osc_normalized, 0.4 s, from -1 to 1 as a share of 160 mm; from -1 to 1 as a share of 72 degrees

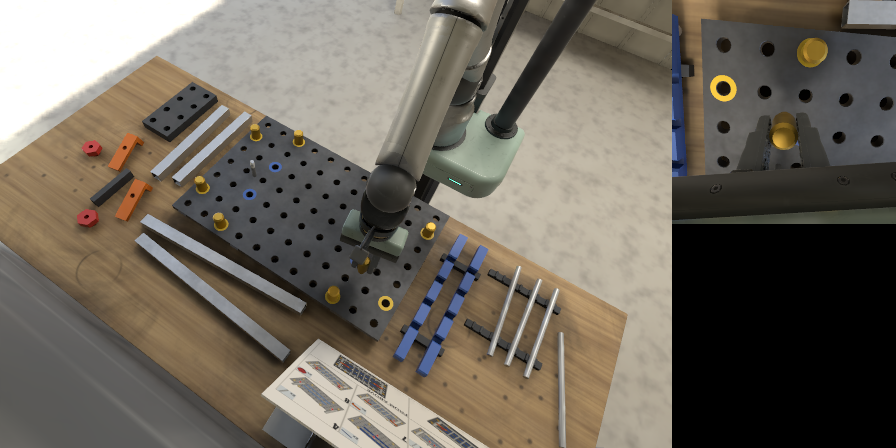R 525 39 105, 17 3 -99, 16 -99 0, 23. Base. Camera 838 110 807, -45 -21 -87, -52 85 7

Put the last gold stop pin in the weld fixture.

[0.139, 0.409, -0.088, 0.003, -0.003, 0.057, 1.00, 0.000, 0.000, 0.000]
